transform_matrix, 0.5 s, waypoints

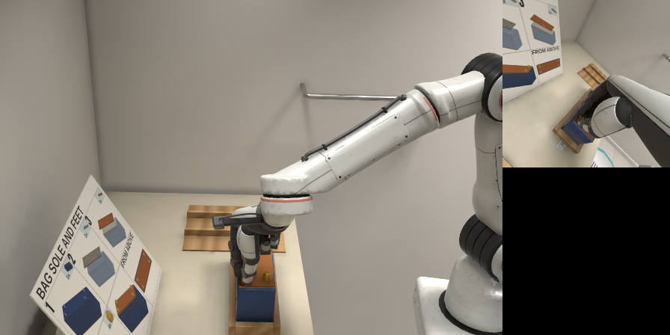R 565 104 140, 2 0 -100, 41 -91 0, 4, tips 22 55 176, 33 78 177, 8 81 178, -14 57 91, -30 56 81. Base. Camera 431 1058 862, 12 -89 -45, -99 -16 4
matrix: 0.912 0.409 0.020 0.565 0.409 -0.913 0.005 0.104 0.020 0.004 -1.000 0.140; gripper: 0.004; thumb: 0.022 0.055 0.176; index: 0.033 0.078 0.177; middle: 0.008 0.081 0.178; ring: -0.014 0.057 0.091; little: -0.030 0.056 0.081
base: 0.000 0.000 0.000

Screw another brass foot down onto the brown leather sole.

matrix: 0.794 -0.608 0.013 0.568 -0.608 -0.794 -0.009 0.103 0.015 -0.001 -1.000 0.137; gripper: 0.000; thumb: 0.025 0.080 0.166; index: 0.031 0.068 0.174; middle: 0.008 0.068 0.171; ring: -0.014 0.058 0.084; little: -0.030 0.058 0.076
